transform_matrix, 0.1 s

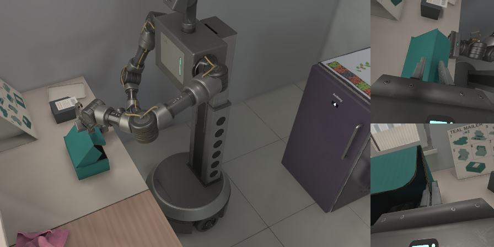R 569 -146 106, 100 -4 0, -4 -100 1, 2. L 569 -30 215, -3 -61 -79, -100 5 0, 32. Base. Camera 854 1274 1457, -39 -61 -69, -86 51 3
right matrix: 0.002 -0.043 0.999 0.569 0.010 -0.999 -0.043 -0.146 1.000 0.010 -0.002 0.106; gripper: 0.002
left matrix: -0.043 -0.999 -0.034 0.569 -0.789 0.054 -0.612 -0.030 0.613 0.001 -0.790 0.215; gripper: 0.032
base: 0.000 0.000 0.000

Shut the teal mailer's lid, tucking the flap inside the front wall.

right matrix: 0.006 -0.043 0.999 0.569 0.007 -0.999 -0.043 -0.146 1.000 0.007 -0.006 0.105; gripper: 0.000
left matrix: -0.040 -0.999 -0.031 0.569 -0.790 0.050 -0.611 -0.030 0.612 0.000 -0.791 0.211
